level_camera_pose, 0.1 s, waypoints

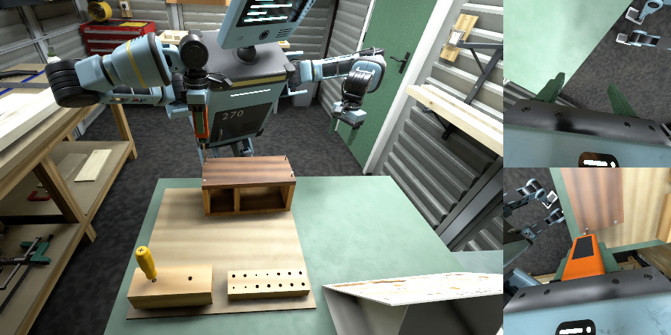R -138 361 648, 1 100 0, 9 0 -100, 42. L 361 463 783, 0 100 0, -51 0 86, 80. Base. Camera 1461, 3 63 78, 100 -4 0
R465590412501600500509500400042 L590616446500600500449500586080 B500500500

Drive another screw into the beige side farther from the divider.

R465593412500600500508500400032 L590616445501600501449500586080
